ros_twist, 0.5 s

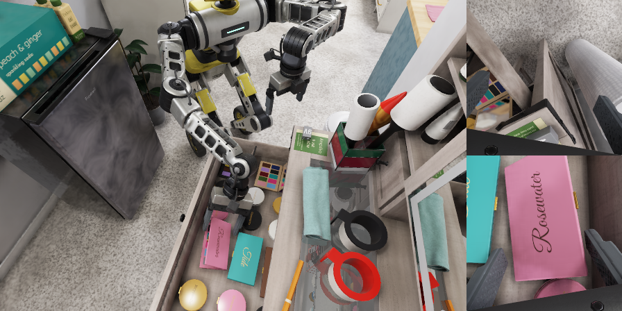R 666 -376 671, 30 -54 -79, -50 -79 35, 82. L 465 -27 825, 0 0 -100, 0 100 0, 110. Camera 895 -458 1397, -49 28 -83, 50 86 -1

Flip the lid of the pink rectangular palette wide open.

right_twist: {linear: {x: -0.022, y: 0.013, z: -0.021}, angular: {x: 0.59, y: -0.07, z: -0.13}}
right_gripper: {position: 0.076}
left_twist: {linear: {x: 0.000, y: 0.000, z: 0.000}, angular: {x: 0.00, y: 0.00, z: 0.00}}
left_gripper: {position: 0.110}
